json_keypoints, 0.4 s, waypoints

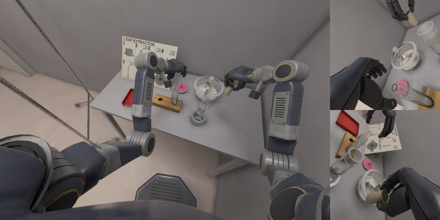R 584 -249 267, 31 -9 -95, 60 79 12, 24, tips 15 24 125, 21 62 127, 4 64 126, -12 55 122, -28 57 109. L 614 18 257, 33 -7 -94, -56 79 -26, 67, tips 15 -5 125, 21 -88 126, 4 -88 126, -12 -88 121, -27 -89 109. Base. Camera 105 9 705, 56 8 -83, 14 -99 0
{"right": {"points": [547.0, -238.5, 380.6, 570.5, -266.8, 264.2, 597.0, -232.1, 269.5], "thumb": [14.6, 23.8, 124.7], "index": [21.0, 61.8, 126.9], "middle": [3.7, 63.8, 125.6], "ring": [-12.4, 55.3, 121.9], "little": [-27.5, 57.2, 109.4]}, "left": {"points": [573.9, 26.7, 370.1, 589.3, 52.5, 246.0, 638.3, -16.0, 268.4], "thumb": [14.9, -5.5, 124.5], "index": [21.4, -87.8, 125.6], "middle": [3.7, -87.5, 125.5], "ring": [-12.4, -88.0, 121.4], "little": [-27.5, -88.6, 109.4]}, "base": [0.0, 0.0, 0.000]}

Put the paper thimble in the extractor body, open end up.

{"right": {"points": [488.4, -136.5, 438.3, 518.6, -150.6, 322.1, 531.0, -123.5, 325.9], "thumb": [14.6, 31.8, 122.7], "index": [20.5, 54.9, 125.0], "middle": [3.9, 62.9, 125.7]}, "left": {"points": [573.9, 26.9, 370.1, 589.2, 52.8, 246.0, 638.4, -16.0, 268.6], "thumb": [14.7, -5.1, 124.5], "index": [21.4, -88.0, 125.6], "middle": [3.7, -87.7, 125.6], "ring": [-12.4, -87.9, 122.1], "little": [-27.8, -90.7, 109.3]}}
